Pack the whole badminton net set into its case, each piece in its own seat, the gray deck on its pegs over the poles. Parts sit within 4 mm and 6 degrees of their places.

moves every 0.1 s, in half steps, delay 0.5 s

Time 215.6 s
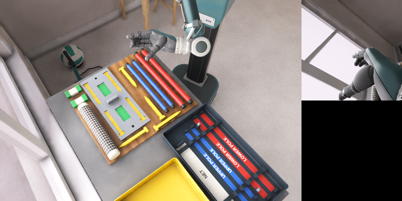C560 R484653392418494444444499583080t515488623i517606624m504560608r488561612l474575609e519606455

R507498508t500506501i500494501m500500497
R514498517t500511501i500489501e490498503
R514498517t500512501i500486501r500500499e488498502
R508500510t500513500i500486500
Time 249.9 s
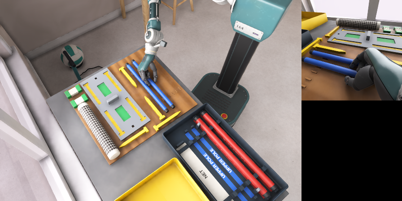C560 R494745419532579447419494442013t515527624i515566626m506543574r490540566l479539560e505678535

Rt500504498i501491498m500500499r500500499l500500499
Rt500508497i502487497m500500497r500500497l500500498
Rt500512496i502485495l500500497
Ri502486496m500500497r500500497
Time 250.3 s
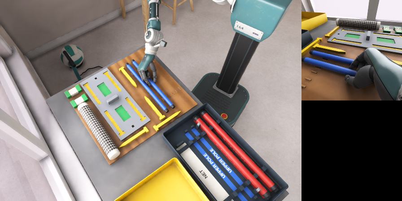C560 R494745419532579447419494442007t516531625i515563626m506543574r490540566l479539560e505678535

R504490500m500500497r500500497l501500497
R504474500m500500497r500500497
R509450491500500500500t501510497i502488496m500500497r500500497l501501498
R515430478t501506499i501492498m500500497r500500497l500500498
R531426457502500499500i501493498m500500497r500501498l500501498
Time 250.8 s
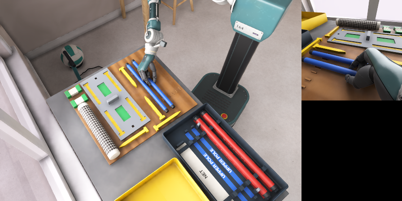C560 R494745419532579447419494442005t516532624i515561626m507543572r490540564l479539557e505678535

R548434434504500495500t501508498i501492497
R561450416503500494500t501510497i501491497m500501498r500501499l500501499
R565464407503500494500t501511497i501490497m500501498r499501499e465548412
R568478405503500494500t502512497i502489497m500501498r499501498l500501499
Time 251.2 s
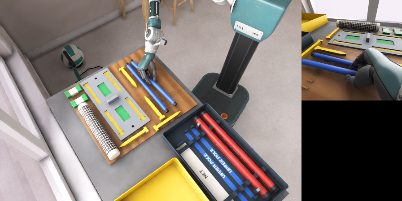C560 R495739418532579447419494442005t515531624i515560626m507544568r490540560l479540554e506676536

R570486404504500495500i502487496l500501499
R571494406505500493500m500500499r500501499l500501499
R571496406505500493500m500500499r500501499
R571498406503500494500t501512496
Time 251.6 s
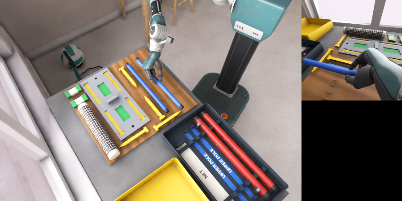C560 R505727404535579449419498442006t515531624i515560626m507544565r490541558l479541553e500684523

R574498406504500495500e508530379
R572498407504500495500e515520379
R572498407505500493500e524514382
R571500406505500493500e533514383
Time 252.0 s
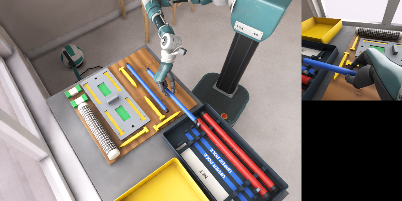C560 R518725385539579452419504442006t516531625i515560626m507545564r490542557l478542551e496695498

R571498406503500494500e540508386
R571498406504500495500e547504391
R569498407503500494500e554500395
R569504407503500494500e559498401
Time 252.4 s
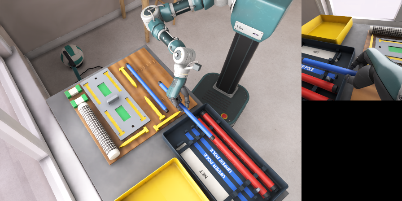C560 R533725365542579455419510442006t516532624i515560626m507545563r490542556l478542551e499700473

R569510407503500494500e563496408
R567516410504502495500
R562526418503502496500
R547536437
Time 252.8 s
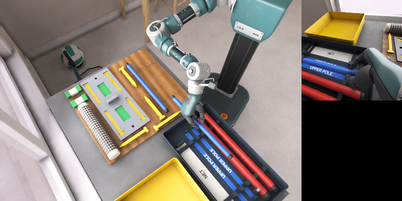C560 R547725346546578458420516442006t516532624i515560626m507545563r490542556l478542551e509701450

R530542463
R514534483500500500500
R504520495
hold
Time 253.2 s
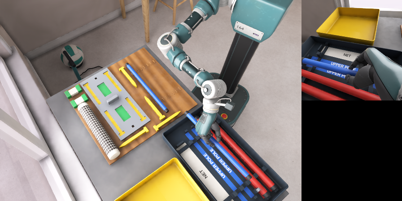C560 R561728327549577460420521443006t516532624i515560626m507545563r490542556l478542551e523700432

hold
hold
hold
hold
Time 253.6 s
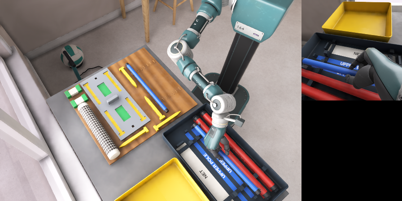C560 R566735319550577460421522443006t516532624i515560626m507545563r490542556l478542551e529703428

R501500502
hold
hold
hold
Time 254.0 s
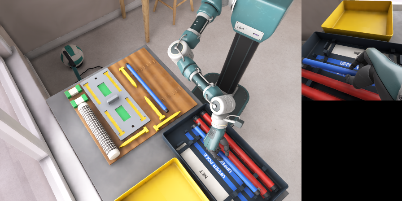C560 R566735319550577460421522443006t516532624i515560626m507545563r490542556l478542551e529703429

R501508502501502502500
R501518502501504502500
R503524501501504502500
R502524499e503502498
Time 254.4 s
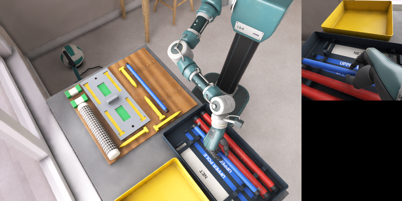C560 R566736319550577460421522443006t516532624i515560626m507545563r490542556l478542551e529703429

R503524501e503504498
R501522502
R503518501
R501512502
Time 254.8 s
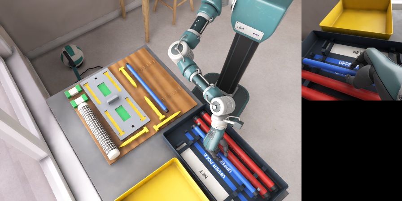C560 R566739319548578460419521445006t516532624i515560626m507545563r490542556l478542551e529705429

R501506502
R501502502
hold
hold
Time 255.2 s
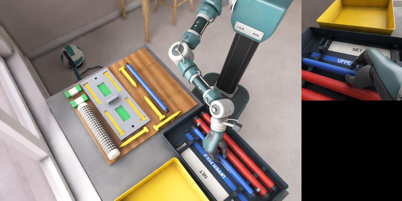C560 R566743319548578460419521445006t516532624i515560626m507545563r490542556l478542551e530706429

R503502501t501506499i501494498
Rt500501500i500499500
Rt500499500i500501500
R503496501t500499500i500502500
R501482502t500498500i500502500
R499462503t500498500i500503500
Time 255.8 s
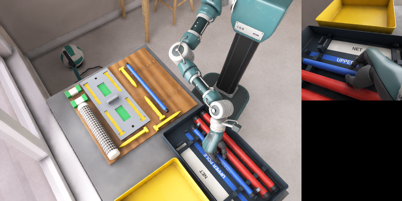C560 R566744319548578460419521445006t516532624i515560626m507545563r490542556l478542551e530706429

R488440516t500496500i500505500m500498503r500499502l500498502
R476428531t500498500m500498505r500498506l500499502
R457430554499500503500i500502499m500499507l501498505e442474539
R442444573497500504500l500500504e430480559
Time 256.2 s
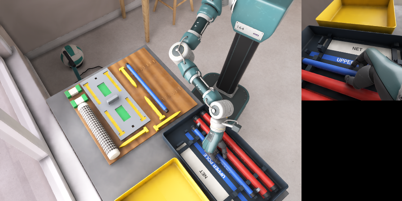C560 R566744319548578460419521445009t516530625i515562626m507545563r490542556l478542551e530706429

R431462586496500505500r500500502l500499502e426490577
R427476591496498505500m499500502r500500502l500500502e430496589
R427488591497498504500m499500502r500500502e437500597
R426492589497498504500m500500502r500500502e443498600
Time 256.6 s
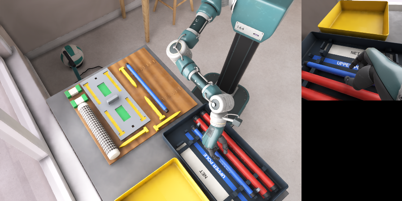C560 R562732323548578459419521445014t515526625i515567626m507543567r490540560l478541553e523702433

R429498590497498506500m500500502r500500502l501500502e451498605
R427500591497498506500e458496610
R427500591496500505500m500501502e465490613
R426500589497500504500l500499501e471486617
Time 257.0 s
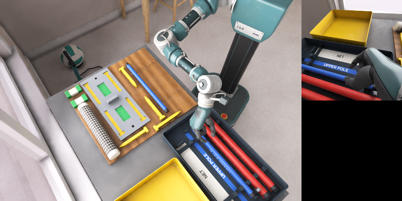C560 R548725341545578457419517444014t515526625i516567625m506543571r490540564l478540557e508700451

R427500591497500504500e478478617
R427500591496498505500e486472620
R427500591497498506500e494470620
R427500591497498506500e501460614
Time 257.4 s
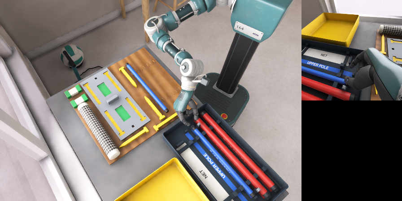C560 R532724359543579456419512443014t515527625i516567625m506543573r490540566l479540559e499699473

R426502589
R427504591497500504500
R427510591496500505500
R430518589496500505500
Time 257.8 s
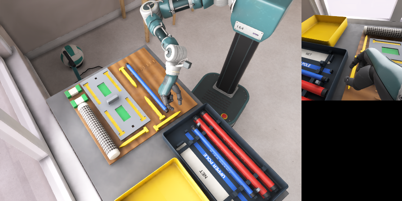C560 R517725378541579454418508443014t515527625i516567625m506544574r490540566l479539560e496694497

R435530580497500504500
R444540568
R463548545
R482544526
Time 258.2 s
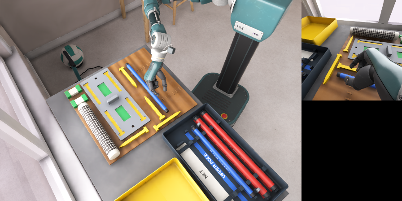C560 R501725396538579452418504442014t515527625i516567625m506544574r490540566l479539560e499685519

R498530508
R501514502
R503504498498500501500
hold
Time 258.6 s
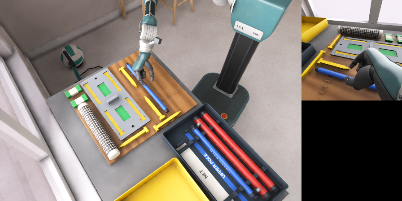C560 R488732412537579451418502442014t515527625i516567625m506544574r490540566l479539560e503679531

R504498500
hold
hold
hold
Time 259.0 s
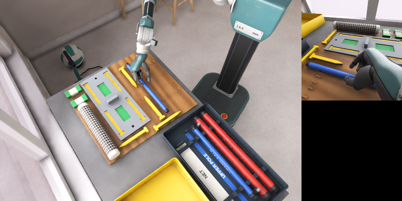C560 R486737414537579451418502442014t515527625i516567625m506544574r490540566l479539560e503680531

hold
hold
R503498498
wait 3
R503512501
R503526501501500502500
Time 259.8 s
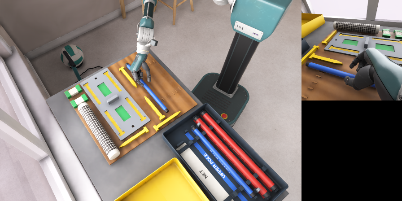C560 R486737414537578450418501442014t515527625i516567625m506544574r490540566l479539560e503680531

R504534500
R504528500
R504522503
R503516501
hold
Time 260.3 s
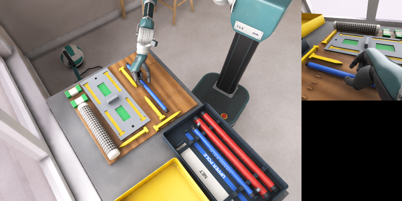C560 R486740414536579450419501442014t515527625i516567625m506544574r490540566l479539560e503680530

hold
hold
Rt499503500i499498500
Rt500506500i500496500
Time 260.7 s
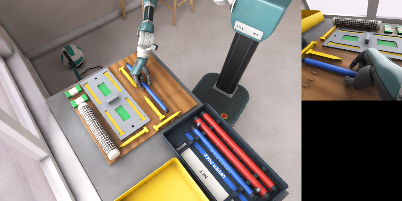C560 R486745414536579450419501442014t515527625i516567625m506544574r490540566l479539560e503682530

Ri500496500
Rt500505500i500495500
Rt500500499i500496500
Rt500502500i500499500
Rt501506498i501496498m500500499r500500499l500500499
Rt501511497i502492497m500500497r500500497l501500497
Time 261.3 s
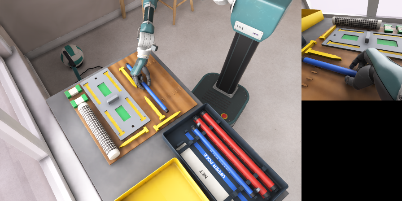C560 R486745414536579450419501442009t515530625i515565625m506544574r490540566l479539560e503682529

R504496500t501513496i502489497
R504482500i501490497m500500497r500500497l501501497
R505462497t501511497m500500497r500500497l501500497
R513440486500500500500m500500497l500500498
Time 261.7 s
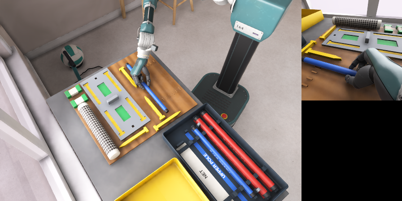C560 R486745414536579450419501442007t515531625i515563626m506544574r490540566l479539560e503682529

R525426470m500500497r500500497l500500498
R542428444502498499500
R557440425503498496500m500500497r500501497l500501498e477524442
R565458411503500496500e473534423
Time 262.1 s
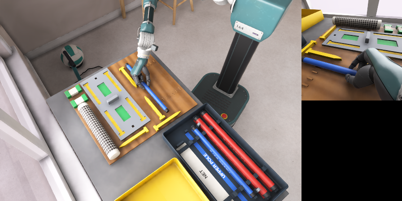C560 R486743414536579450418501442005t515533624i516562625m506544571r490540562l479539556e503681530

R568472408m500500497r500501498l500501498e476538411
R571484406501500497500
R572490407503500496500m500500497r500501499l500501499
R571496406
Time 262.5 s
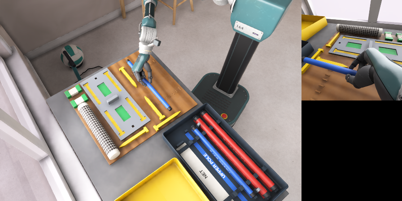C560 R492730406537579451419502442005t515533624i515562625m507544568r490540559l479539554e500683524

R571498406501500497500
R573498405501500497500m500501500r499501499e508526386
R572498407503500496500
R571496406
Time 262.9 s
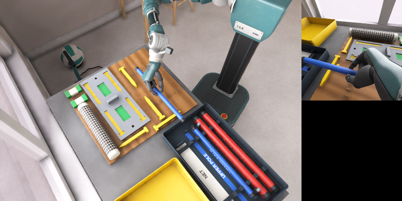C560 R506725387539579452419505442005t515533624i515562625m507544564r490541557l478541552e496692504

R571498406503500496500
R571498406
R572498407501502497500e542502394
R572500407501502497500e547496396
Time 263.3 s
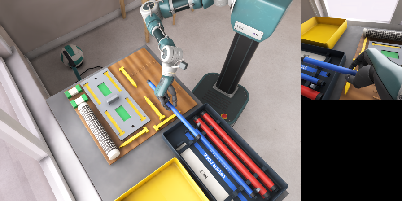C560 R520725367541579454419508442005t515533624i515562625m507545563r490542556l478541551e498698480

R569502407503500498500e556494398
R569506407503500498500e563496403
R570510408501500497500e569496409
R565522416e571502422
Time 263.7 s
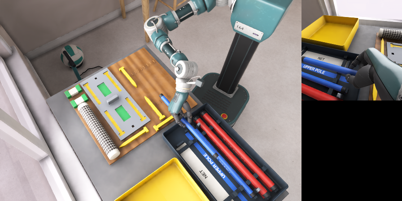C560 R534725348543579455419510442005t515533624i515562625m507545563r490542556l478541551e505701457

R557532425500500500500e569502434
R538538449500500500500
R523538471
R507528492
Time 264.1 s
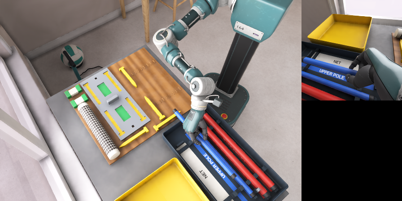C560 R548726328544579457419513442005t515533624i515562625m507545563r490542556l478541551e517699437

R502514499
hold
hold
hold
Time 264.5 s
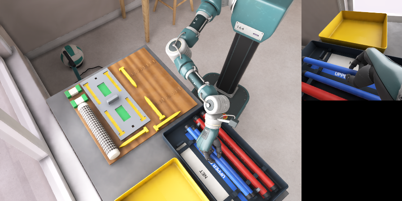C560 R558733315545579457420514442005t515533624i515562625m507545563r490542556l478541551e528701427

hold
R504508503503502501500
R506518503
R505524502
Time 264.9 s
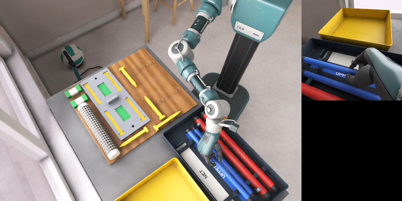C560 R559736314545578457420514442005t515533624i515562625m507545563r490542556l478541551e529702427

R501524502
R501524502
R503522501
R503518501
R501512502
R501506502
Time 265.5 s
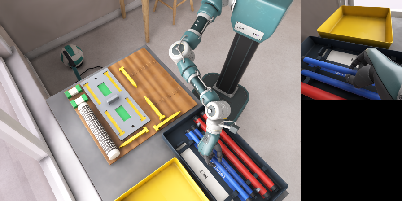C560 R559739314544579458419515443005t515533624i515562625m507545563r490542556l478541551e530704427

hold
hold
hold
R503500501t501505499i501494499
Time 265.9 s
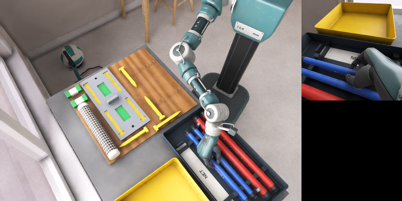C560 R559744314544579458419515443005t515533624i515562625m507545563r490542556l478541551e531706428

Rt499500500i500499500
Rt500499500i500501500
R501496502t500499500i500502500
R501486502t500498500i500502500
R501470502t500498500i500502500e494482494
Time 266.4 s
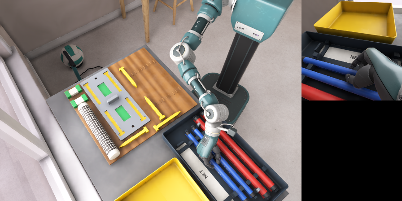C560 R559744314544579457419515443006t515533624i515562625m507545563r490542556l478541551e531706428

R503450501t500497500m500500501r500500501l500500501e491472491
R503434501t500497500m500498504r500500503e489466492
R503432501m500500506r500499503l501498505
R503440501m500499504r500498507l500499503
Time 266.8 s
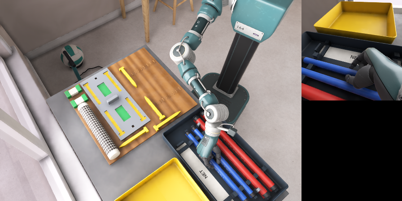C560 R559743314544579457419515443009t515531624i515565626m507545563r490542556l478541551e531705428

R504466503m500498504l501498504
R503486501m499498504r500500504l501499503
Rr500500502l501499503
Rm500500502r500500502
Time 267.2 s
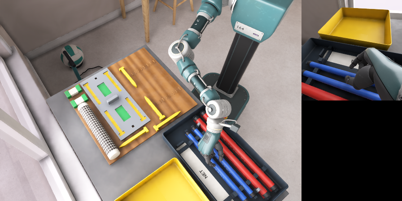C560 R559732314544579457419515443012t515528624i515566626m507544567r490542559l478541553e529699427

Rm500501502l500500502
hold
hold
Rm500501501
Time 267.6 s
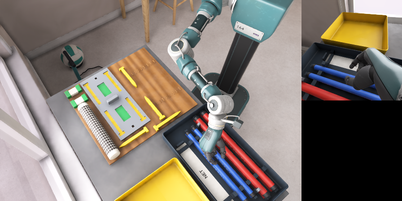C560 R559727314544579457419515443012t515528624i515567626m506542571r490540565l479539558e528698426

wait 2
R490486506t500494500i499505500
R475476512t500489500i499510500
R446474518500500504500t500485500i500515500
R422482528498500508500t500487500i500513500
R404488533497500511500e447490545
R397494537497500515500e448490550
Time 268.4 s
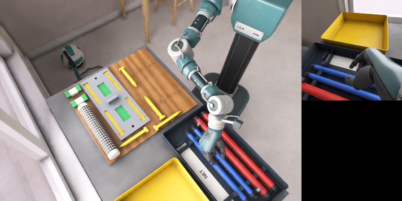C560 R558727314544579458419515443014t515526624i515568626m506544574r490540566l478539560e528697426

R394496536496500518500e452490550
R396498535495498519500
R396498535496500521500
R397498537497500520500
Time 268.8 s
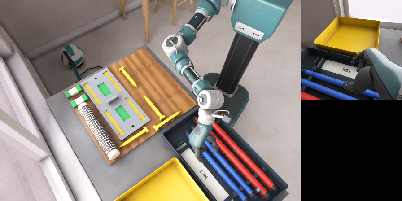C560 R544723319541580457419510443038t515511625i515583626m506544574r490540566l478539560e520696433

R397498537496500518500
R397498537495500519500e470494549
R396498535495502519500e472490545
R396498535496502521500e476490543
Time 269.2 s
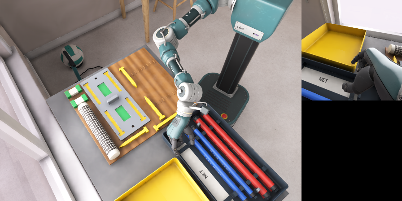C560 R521723326530584454418498442040t515509624i515584626m506544574r490540566l478539560e510694444

R397500537497502520500e481494540
R397500537497502520500e484494537
R397498537495502519500e485496531
R397500537495502519500e488498532
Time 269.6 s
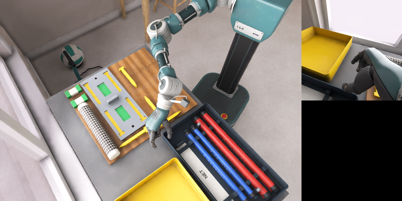C560 R499723334519586452419485443040t515509624i515584626m506544574r490540566l478539560e504693454

R397500537495502519500e490498524
R397502537495502519500e493498520
R398504534495504519500e496498514
R399508536496504518500
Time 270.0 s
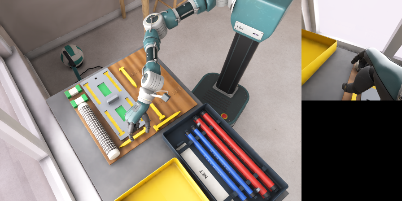C560 R476723341506586449422473444040t515509624i515584626m506544574r490540566l478539560e500692462

R406514532496502514500
R414520530497502511500
R439526522
R466528512
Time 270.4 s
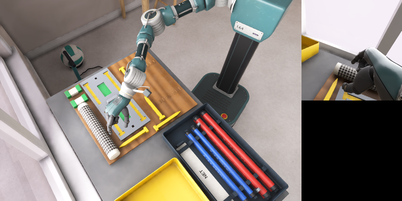C560 R454724348494584446425461447040t515509624i515584626m506544574r490540566l478539560e498691467

R489520504
R499510503
hold
hold
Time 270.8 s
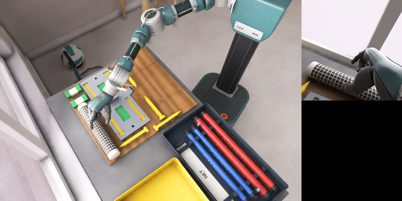C560 R436728354487582445428454448040t515509624i515584626m506544574r490540566l478539560e498690466

hold
hold
hold
hold
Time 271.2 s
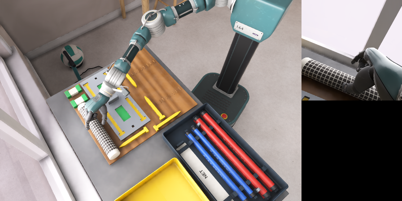C560 R433731354487582445428454448040t515509624i515584626m506544574r490540566l478539560e499691464

R509496500
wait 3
R506516503
R506532503
R506542503
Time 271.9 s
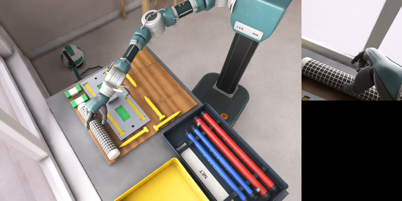C560 R434731354487582445428454448040t515509624i515584626m506544574r490540566l478539560e499691464

R505534502
R505528502
R504520503
hold
